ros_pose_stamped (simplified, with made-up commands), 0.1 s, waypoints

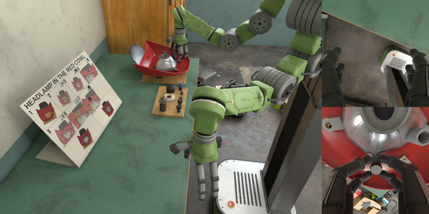R 520 -368 56, 1 0 -100, 71 -71 0, 13, tips 18 -15 146, 18 15 147, -18 16 147, -18 -15 146. L 362 506 126, 0 0 -100, 36 -93 0, 126, tips 18 74 147, 18 -74 147, -18 -74 147, -18 74 147. Base. Camera 387 979 730, 14 -78 -61, -99 -17 -2
right_pose: {position: {x: 0.5197, y: -0.3682, z: 0.0565}, orientation: {x: 0.924, y: 0.382, z: 0.003, w: 0.001}}
right_gripper: {position: 0.0134}
right_thumb: {thumb_x: 0.0182, thumb_y: -0.0148, thumb_z: 0.1465}
right_index: {index_x: 0.0184, index_y: 0.0146, index_z: 0.1467}
right_middle: {middle_x: -0.0184, middle_y: 0.0162, middle_z: 0.1470}
right_ring: {ring_x: -0.0184, ring_y: -0.0153, ring_z: 0.1462}
left_pose: {position: {x: 0.3621, y: 0.5063, z: 0.1255}, orientation: {x: -0.984, y: -0.181, z: -0.001, w: 0.000}}
left_gripper: {position: 0.1261}
left_thumb: {thumb_x: 0.0184, thumb_y: 0.0740, thumb_z: 0.1466}
left_index: {index_x: 0.0184, index_y: -0.0741, index_z: 0.1465}
left_middle: {middle_x: -0.0184, middle_y: -0.0741, middle_z: 0.1465}
left_ring: {ring_x: -0.0184, ring_y: 0.0741, ring_z: 0.1465}
base: {forward: 0.0000, left: 0.0000, turn_left: 0.000}

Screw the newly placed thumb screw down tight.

right_pose: {position: {x: 0.5184, y: -0.3700, z: 0.0568}, orientation: {x: 0.794, y: 0.608, z: 0.003, w: 0.001}}
right_gripper: {position: 0.0139}
right_thumb: {thumb_x: 0.0180, thumb_y: -0.0151, thumb_z: 0.1465}
right_index: {index_x: 0.0184, index_y: 0.0150, index_z: 0.1468}
right_middle: {middle_x: -0.0184, middle_y: 0.0153, middle_z: 0.1475}
right_ring: {ring_x: -0.0184, ring_y: -0.0149, ring_z: 0.1462}
left_pose: {position: {x: 0.3619, y: 0.5063, z: 0.1256}, orientation: {x: -0.983, y: -0.181, z: -0.001, w: 0.000}}
base: {forward: -0.0002, left: -0.0004, turn_left: -0.001}
